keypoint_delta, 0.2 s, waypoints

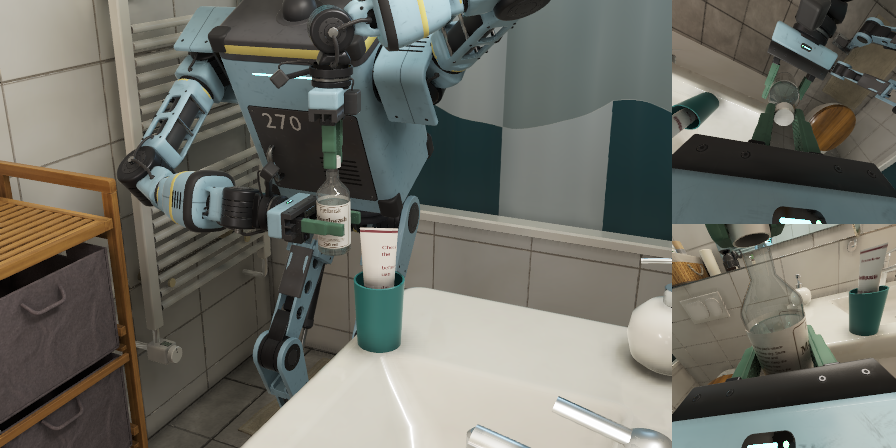R 6 471 1255, 90 0 -44, -44 0 -90, 54. L -13 361 1265, 0 100 -1, 25 1 97, 26. Camera 569, -1 35 94, 100 2 0

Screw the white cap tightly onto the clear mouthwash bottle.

R500500500496499492504499509 L501502500494500475507500525
